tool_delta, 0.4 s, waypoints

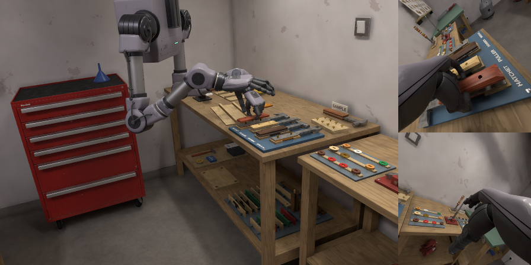R 177 330 1110, 56 83 0, 82 -56 -13, 96, tips 15 -12 123, 26 105 124, 5 106 125, -16 106 122, -40 102 103. L 230 557 1552, 0 100 -1, -51 1 86, 18, tips 15 -24 109, 23 -68 110, 5 -45 62, -12 -43 56, -28 -40 51. Base. Camera 606, -3 36 93, 100 8 0

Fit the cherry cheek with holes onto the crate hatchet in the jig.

R500500500 L501500515500500500485t503482493i498518490m500501501r500500500l500500500
